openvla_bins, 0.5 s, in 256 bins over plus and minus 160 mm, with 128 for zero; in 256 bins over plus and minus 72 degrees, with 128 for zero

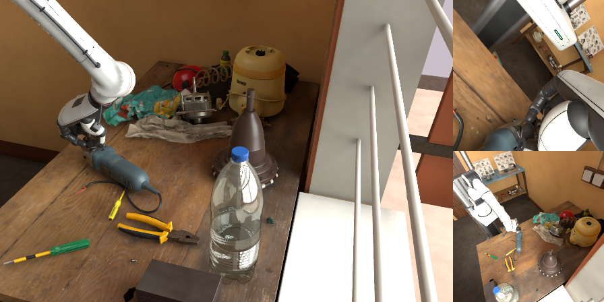R -400 -14 1214, 3 63 77, -98 -14 15, 0, tips 24 54 155, 26 78 157, 10 62 92, -13 58 83, -31 58 75. Base. Camera 1511, 3 -83 -56

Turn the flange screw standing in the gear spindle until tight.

128 128 127 131 72 90 0 128 128 128 128 129 128 127 128 134 127 126 132 128 127 131 128 128 128
